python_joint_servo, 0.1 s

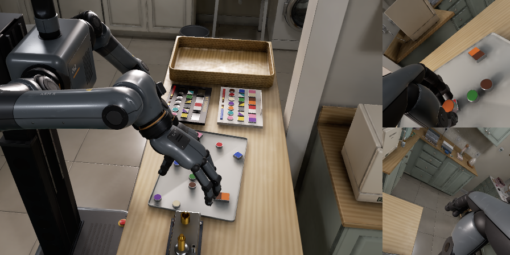R joints 40 123 -34 92 -70 63 -163, 503 -486 451, 0 0 -100, 94 -35 0, 96, tips 17 -13 122, 29 106 123, 6 107 125, -18 107 121. L joints 29 26 -67 114 -1 -87 76, 472 -24 75, 4 -1 -100, -100 2 -4, 22, tips 17 -26 124, 25 -65 125, 6 -64 125, -13 -41 59. Torso joints 695. Base. Camera 534 -1025 1033, -4 77 -63, 100 7 2
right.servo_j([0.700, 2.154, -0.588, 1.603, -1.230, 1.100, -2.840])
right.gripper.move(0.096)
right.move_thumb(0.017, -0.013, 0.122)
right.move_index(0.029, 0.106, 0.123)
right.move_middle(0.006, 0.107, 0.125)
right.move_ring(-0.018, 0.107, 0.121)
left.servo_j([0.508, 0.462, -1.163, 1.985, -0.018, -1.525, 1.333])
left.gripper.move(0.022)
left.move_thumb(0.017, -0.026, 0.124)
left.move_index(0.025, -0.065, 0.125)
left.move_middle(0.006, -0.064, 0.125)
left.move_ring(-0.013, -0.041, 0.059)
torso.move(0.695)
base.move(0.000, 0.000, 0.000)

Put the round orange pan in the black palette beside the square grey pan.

right.servo_j([0.700, 2.156, -0.588, 1.606, -1.231, 1.099, -2.838])
left.servo_j([0.432, 0.642, -1.084, 2.096, 0.038, -1.439, 1.280])
left.gripper.move(0.007)
left.move_thumb(0.018, -0.034, 0.122)
left.move_index(0.025, -0.062, 0.124)
left.move_middle(0.006, -0.061, 0.123)
left.move_ring(-0.013, -0.042, 0.057)
